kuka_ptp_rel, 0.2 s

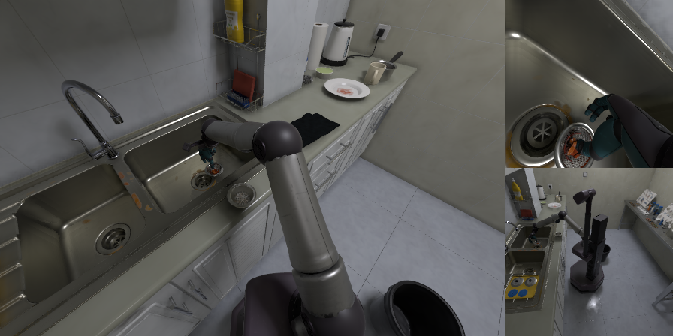R joints -24 52 15 64 -13 38 -1, 607 377 706, -14 -12 -98, 75 63 -18, 44, tips 15 17 125, 24 79 125, 6 73 126, -10 40 66, -21 39 60. Torso joints 451. Base. Head 2 48. Camera 21 158 1334, 67 2 -75, 4 -100 0

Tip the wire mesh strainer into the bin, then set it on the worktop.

PTP_REL {A1 -0.11, A2 0.91, A3 -0.22, A4 0.20, A5 -0.12, A6 -1.13, A7 0.09}
GRIP(40.6)
SET_thumb({thumb_x 0.1, thumb_y -2.9, thumb_z 0.2})
SET_index({index_x -0.1, index_y -5.2, index_z 0.0})
SET_middle({middle_x 0.0, middle_y 0.6, middle_z 0.0})
SET_ring({ring_x 0.0, ring_y 0.8, ring_z 0.0})
SET_little({little_x 0.8, little_y 0.0, little_z 0.1})
